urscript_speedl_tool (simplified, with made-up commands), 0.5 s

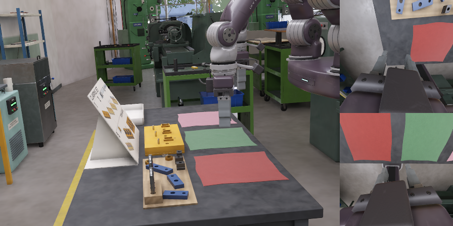R 231 254 1391, 0 100 0, -26 0 96, 50. L 131 275 1001, 0 100 0, 18 0 98, 50. Base. Camera 506, -1 24 97, 100 6 0

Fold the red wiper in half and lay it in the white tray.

right: speedl(in_tool([0.029, -0.028, 0.094, 0.00, -0.02, -0.72]), a=5)
right: rq_move(120)
left: speedl(in_tool([-0.022, 0.071, 0.083, 0.00, 0.01, 0.71]), a=5)
left: rq_move(119)
set_base([0.000, 0.000, 0.000])
